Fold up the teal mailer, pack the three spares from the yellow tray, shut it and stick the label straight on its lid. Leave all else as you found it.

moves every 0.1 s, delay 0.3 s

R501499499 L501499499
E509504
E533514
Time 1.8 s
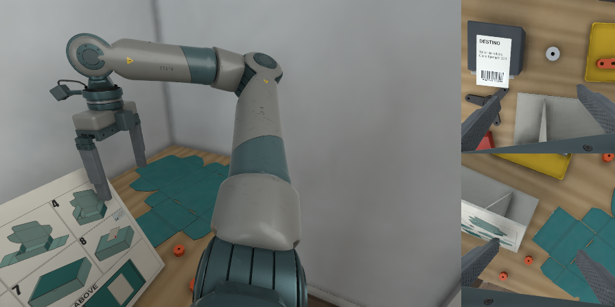C526 R437569353500600500517500598128e517514381 L364580278500600500518500598128e384547203 E420526

E566528
E599541
E623551
E634556
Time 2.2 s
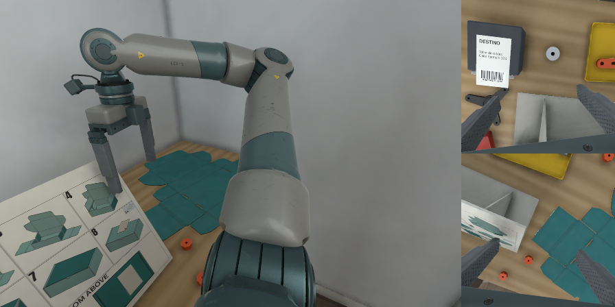C528 R446569357500600500524500597128e527514380 L368579288500600500524500597128e383547211 E424528

E629554
E609546
E576532
hold
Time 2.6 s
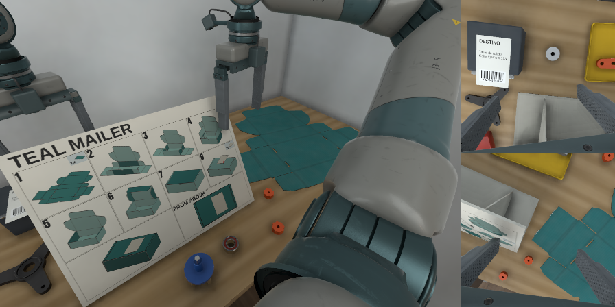C540 R517564368500600500569500573128e599509348 L415574345500600500569500573128e391542272 E453540

hold
hold
hold
hold
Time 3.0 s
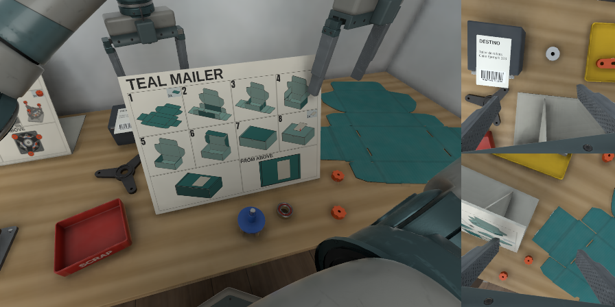C548 R562561356500600500588500547128e633506311 L457571368500600500588500547128e411539306 E472548

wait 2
R499497498 L499498498
R499494498e499495501 L499494498e501496501
R500489499e499490501 L499489498e502490501
R500483499e499484502 L500483499e502483501
R500477499e499478502 L500477499e502478501
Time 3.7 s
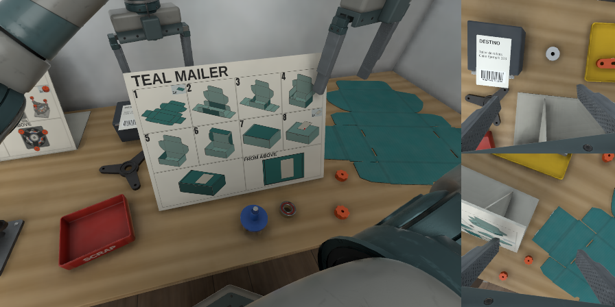C548 R562560356500600500589500546128e633505310 L458571368500600500589500546128e411538306 E472548

R500471498e499473501 L500471499e502473501
R499467498e498469500 L500466498e503470501
R499467498e498470500 L500467498e503470501
R499469498e498472501 L500469498e503472501
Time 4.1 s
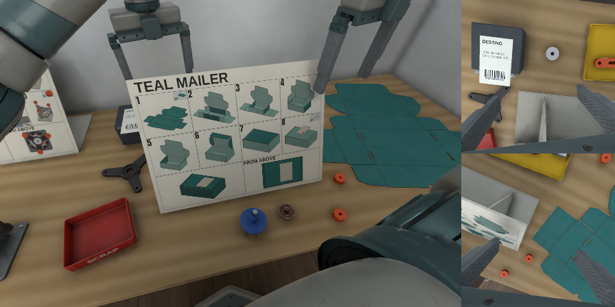C548 R562560356500600500589500546128e633504310 L458571368500600500589500546128e411537306 E472548

R500471499e499473501 L499472498e502473501
R500472499e499473501 L499473499e502473501
R500473499e499474501 L499474498e501474501
R500474498e499475502 L499475498e502475501
